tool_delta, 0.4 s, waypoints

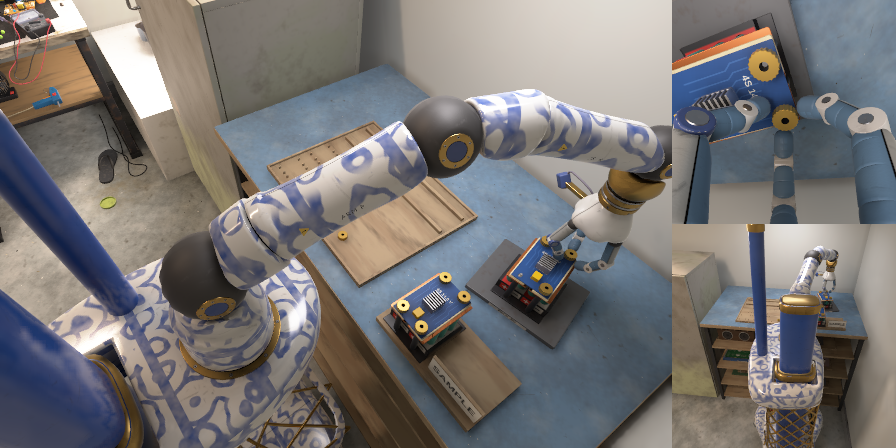R 446 638 429, -1 100 0, 100 1 -3, 27, tips 0 -22 146, 19 10 146, -19 11 147. Base. Camera 1597, 1 79 61, 100 -2 0

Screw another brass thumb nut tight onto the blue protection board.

R500500500501500397499t500500501i499499500m500500500 B500500500
